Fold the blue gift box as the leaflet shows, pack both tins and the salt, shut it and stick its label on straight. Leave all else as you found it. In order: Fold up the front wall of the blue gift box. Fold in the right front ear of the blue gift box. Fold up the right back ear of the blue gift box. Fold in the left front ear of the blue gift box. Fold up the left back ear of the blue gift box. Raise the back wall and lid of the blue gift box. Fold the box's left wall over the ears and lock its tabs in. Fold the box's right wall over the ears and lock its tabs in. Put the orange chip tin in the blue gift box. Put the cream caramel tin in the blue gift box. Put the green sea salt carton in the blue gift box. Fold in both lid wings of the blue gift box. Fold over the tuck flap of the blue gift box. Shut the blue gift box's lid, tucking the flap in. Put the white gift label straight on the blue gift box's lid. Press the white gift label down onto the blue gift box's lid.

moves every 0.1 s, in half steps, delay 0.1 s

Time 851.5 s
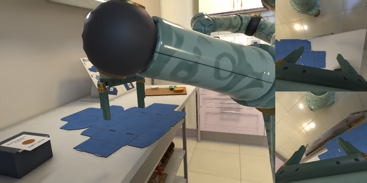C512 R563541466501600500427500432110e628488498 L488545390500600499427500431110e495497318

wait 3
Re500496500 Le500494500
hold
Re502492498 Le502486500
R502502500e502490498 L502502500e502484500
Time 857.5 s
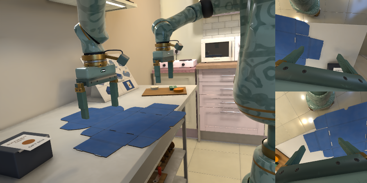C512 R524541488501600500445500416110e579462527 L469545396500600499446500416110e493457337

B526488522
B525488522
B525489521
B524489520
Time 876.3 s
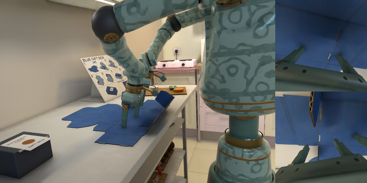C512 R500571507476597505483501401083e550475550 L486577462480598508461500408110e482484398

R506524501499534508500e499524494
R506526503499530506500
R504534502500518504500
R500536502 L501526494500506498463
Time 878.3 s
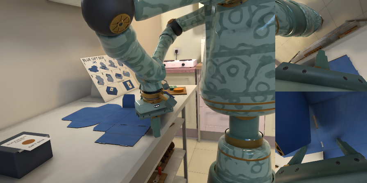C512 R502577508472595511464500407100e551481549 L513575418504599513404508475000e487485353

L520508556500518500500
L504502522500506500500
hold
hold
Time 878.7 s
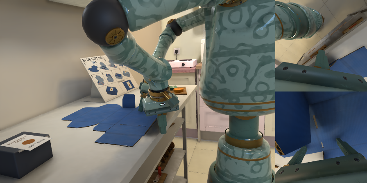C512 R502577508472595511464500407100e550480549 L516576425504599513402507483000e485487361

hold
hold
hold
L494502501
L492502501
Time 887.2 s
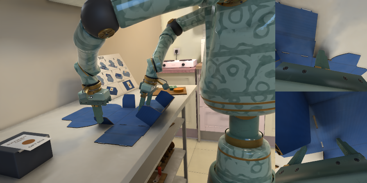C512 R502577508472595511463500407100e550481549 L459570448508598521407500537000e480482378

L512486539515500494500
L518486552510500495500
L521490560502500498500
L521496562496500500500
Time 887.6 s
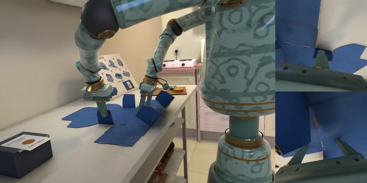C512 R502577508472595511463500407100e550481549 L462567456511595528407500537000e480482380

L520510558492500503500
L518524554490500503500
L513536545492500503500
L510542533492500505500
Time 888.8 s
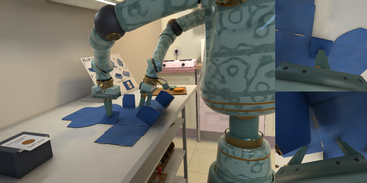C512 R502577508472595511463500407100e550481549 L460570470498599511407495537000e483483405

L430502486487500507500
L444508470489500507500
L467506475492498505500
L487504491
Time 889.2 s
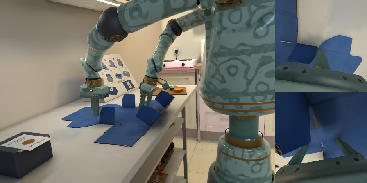C512 R502577508472595511463500407100e550480549 L449571466494600503407493537000e484484408

hold
hold
hold
hold
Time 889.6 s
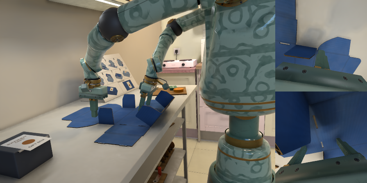C512 R502577508472595511463500407100e550480549 L449571466493600502407493537000e484484408

hold
hold
L496502502
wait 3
L510498497
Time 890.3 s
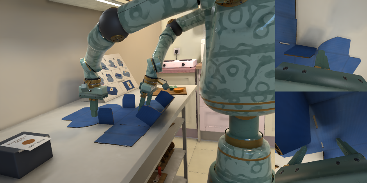C512 R502577508472595511463500407100e550480549 L449571466493600503407493537000e484484409

L519492492
L519484490502500504500
L517480492503500506500e485466471
L519476492503500508500
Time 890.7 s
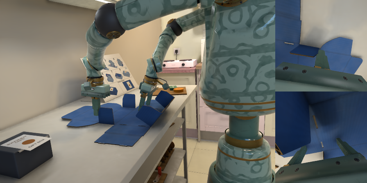C512 R502577507472595511464500407100e550480549 L452568464490599504408490537000e481479403

L523474491503500510500
L529474489503502510500
L533476488505500510500
L537480488505500511500
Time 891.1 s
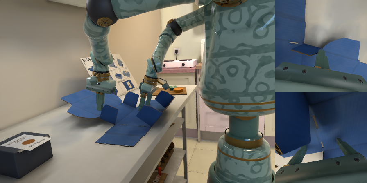C512 R502577507472595511465500406100e550480549 L457562462482598507409480537000e479471396

L539486488506500513500
L539492488506500515500
L541498487506500513500
L545504485506500515500
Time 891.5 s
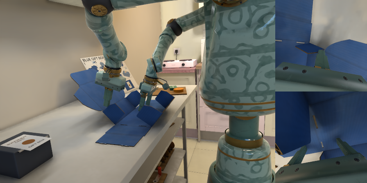C512 R502577507472595511465500406100e550480549 L464558460471595512412468535000e478467392

L545510485506500517500
L543516487506500515500
L537518490506500513500
L527520493503500510500
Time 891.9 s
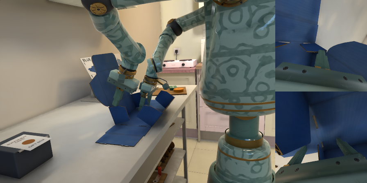C512 R502577507471595511465500406100e550481549 L475558457456588517418453533000e478469391

R500528502 L518518496502500504500
R500516502 L508514499
R500504502
R502502502500504498460
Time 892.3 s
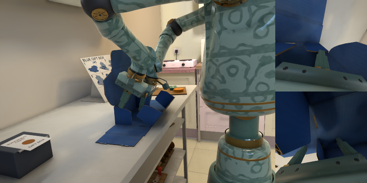C512 R502577507472595511465500406099e550480549 L479559456453586519420450532000e478471391

R500502502500504498460
R500502502500502500460
R500502500500500500460
R500502500500500500460
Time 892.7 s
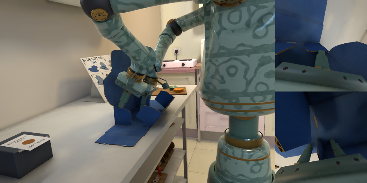C512 R502577508473596511463500407060e550480549 L478559456453586519420450532000e478471391

R500502498500500500470 L500508500
hold
hold
hold
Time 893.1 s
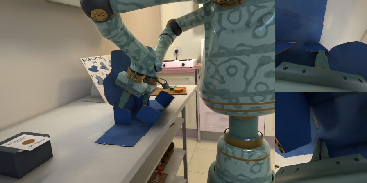C512 R502577507473596511463500407002e550480549 L478559456453586519420450532000e478471391

hold
R500506502 L500500498498500498500e500494504
R500514502 L500488496497500494500e498476496
R500520502 L499484472494500487500
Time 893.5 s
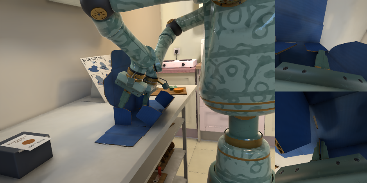C512 R502577507473596511464500407002e550480549 L479558456455587519419451532000e478469391

L496494430492500479500
L502510405497502472527e503498385
L510520406509506469500e518524355
L516526412517506468540e535534347
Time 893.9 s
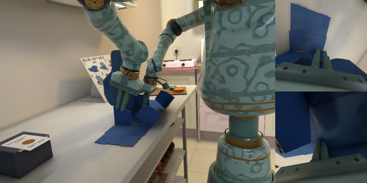C512 R502577507473596511464500407002e550480549 L479558440470594517412466534024e478466377

L514526412519506468526e547522364
L514526412519506468529e557514377
L517524414519506468500e564514390
L516524412519506468525e564510408
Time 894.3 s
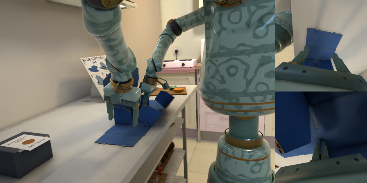C512 R502577507473596511464500407002e550480549 L484564418497594533407486535079e491472340

L514524412519506468500e562508423
R500520504494502501500 L510536430517506474506e543516453
R500518502485502506500 L508562459512506485500
R500518502483502506500 L504560483505504493500
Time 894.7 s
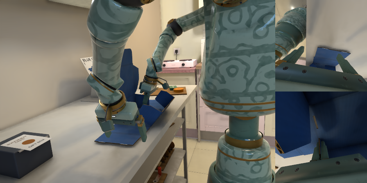C512 R502577507472596508463497407002e551481550 L486571403515589543407498536110e500474330

L502530498
L498506500
hold
hold
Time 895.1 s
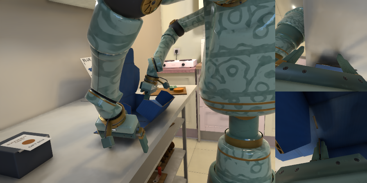C512 R502576507470595503463491407002e554481553 L487577402517588544407499538110e500478331

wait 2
L500500502
L500498502
L500498502
hold
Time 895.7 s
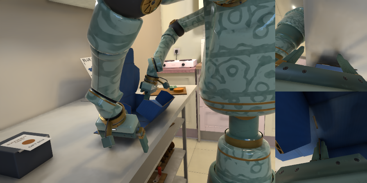C512 R502576507470595503463491407002e554481553 L487577402517588544407499538110e500478331

hold
L507504523
L515500541
L514462533
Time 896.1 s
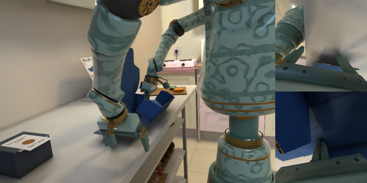C512 R502576507470595503463491407002e554481553 L489577406517588544407499538110e498479333

R500518502500500500500 L506424517
R500520502508500497500 L509432525
R500520502517502492500 L517462540500500498500
L529490565498494500500
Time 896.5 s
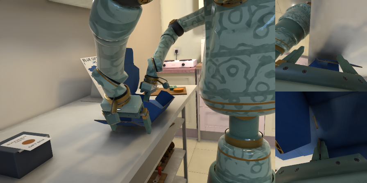C512 R502577507472596510463499407002e551481550 L491564412517588544407499537110e498474332

R500520502504500498500 L541506580496488502500e458514555
R500520504 L540502568495488507500e463510550
L530490549495492513500e478512535
Re495506494 L524484536494492517500
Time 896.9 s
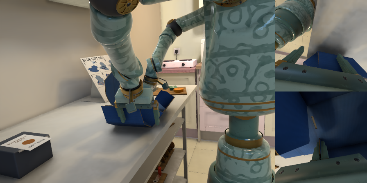C512 R502577507472595511463500407002e550481549 L498564424509590542404496529110e492476340

L519484530494492515500
L510488521497496508500
L503496510
L498500502500500500500
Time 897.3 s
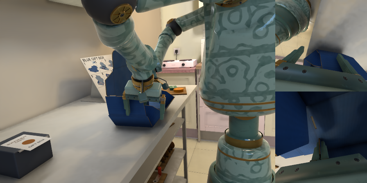C512 R502577507472595511463500407002e550480549 L502561430499592539404488525110e489478345

hold
hold
L511496513497494506500
L523494526492488515500
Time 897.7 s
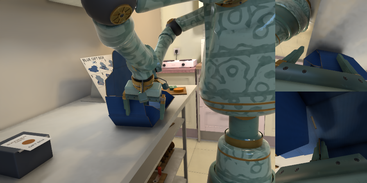C512 R502577507472595511463500407002e550480549 L502561430496592538404487523110e489479346

L528492531490486519500
L526490533490484519500
L521494542490484523500
L514498551489486529500
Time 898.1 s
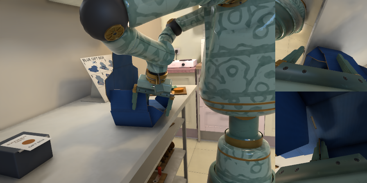C512 R502577507472595511463500407002e550480549 L507559436481593531404475514110e485485357

L494498553489492529500
L477494549493498527500
L468494540492500521500
L466496534490502515500
